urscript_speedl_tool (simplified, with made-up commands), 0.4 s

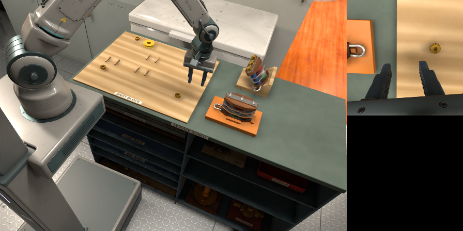R 138 656 745, 1 100 -1, -96 1 29, 41. Base. Camera 1585, 6 76 65, 100 -7 0

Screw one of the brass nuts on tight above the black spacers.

speedl(in_tool([-0.011, 0.094, 0.094, -0.01, -0.01, -1.17]), a=5)
rq_move(161)
set_base([0.000, 0.000, 0.000])
